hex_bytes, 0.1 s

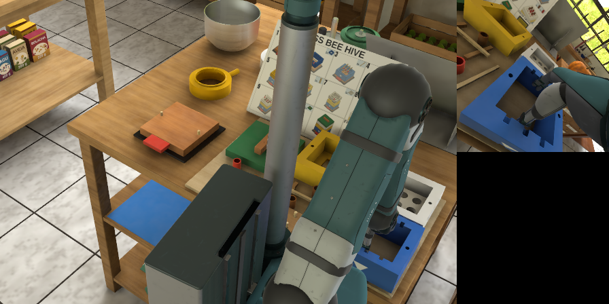R 381 987 834, 1 100 1, 59 -2 81, 84, tips 14 1 126, 21 101 126, 4 100 127. Base. Camera 1053, 2 66 75, 100 -4 0

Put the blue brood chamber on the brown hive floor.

8008027D9800800800000800800800800800800800800800800800800
